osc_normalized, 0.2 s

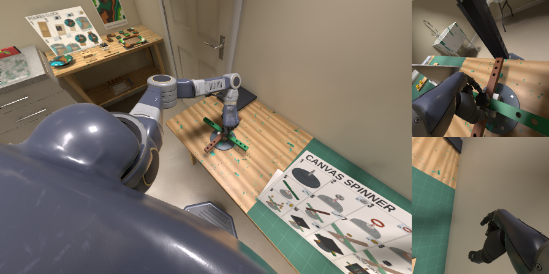R 584 -539 332, 27 -30 -92, 75 66 0, 47, tips 15 5 124, 14 89 125, 6 44 74, -10 40 66, -21 39 59. L 492 190 91, 1 1 -100, 79 61 1, 27, tips 15 -17 125, 16 -75 125, 7 -44 67, -10 -42 58, -22 -40 53. Base. Head 34 57. Camera 93 37 676, 44 30 -84, 56 -83 0

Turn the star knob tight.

[0.000, 0.002, 0.001, 0.000, 0.000, 0.000, 0.02, 0.000, 0.000, 0.000, 0.000, 0.000, 0.000, 0.000, 0.000, 0.000, 0.000, 0.000, 0.000, 0.000, 0.000, 0.000, 0.002, 0.000, -0.001, -0.002, 0.000, 0.721, 0.42, 0.000, 0.000, 0.000, -0.006, -0.001, 0.000, 0.000, -0.004, 0.017, 0.000, 0.000, 0.000, -0.007, -0.005, -0.004, 0.000, 0.000, 0.000, 0.000, 0.000]
